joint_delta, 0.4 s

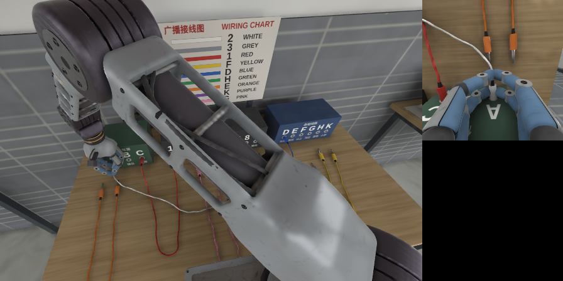R joints -44 57 78 2 46 -48, 717 463 53, -4 0 -100, 0 100 0, 0, tips 19 -3 146, 18 6 147, -18 11 145, -18 -11 146. Torso joints 486. Base. Head -10 47. Camera 250 176 637, 68 -12 -73, -17 -99 0

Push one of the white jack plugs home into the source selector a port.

R497494512497487506500t500530479i500456464m500459472r500542471 B500500499
